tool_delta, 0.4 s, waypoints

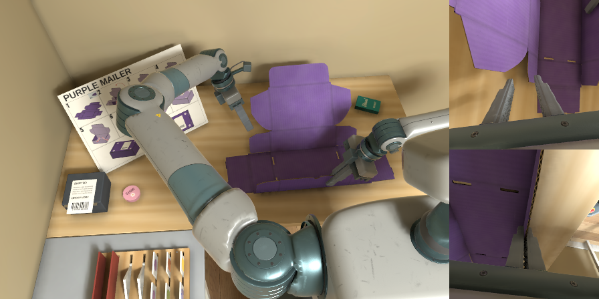R 303 1039 574, -42 91 -3, 8 1 -100, 3. L 42 981 768, 39 90 -18, 27 -30 -92, 40. Base. Camera 1081, -3 83 56, 100 3 0

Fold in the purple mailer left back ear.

R501500501499500500498 L492520574493506481460 B500500500
